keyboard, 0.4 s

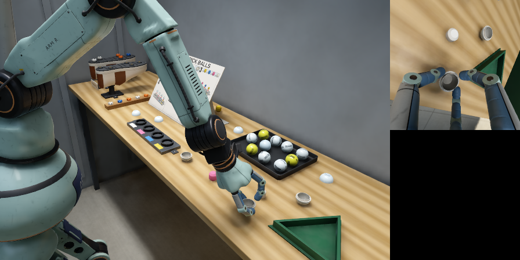R 153 528 618, 50 86 10, 59 -26 -76, 35, tips 0 -30 147, 15 9 143, -23 17 146. Base. Camera 585, 0 46 89, 100 0 0

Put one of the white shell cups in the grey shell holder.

> a24 r17 w81 q8 x15 middle -1 -1 -1
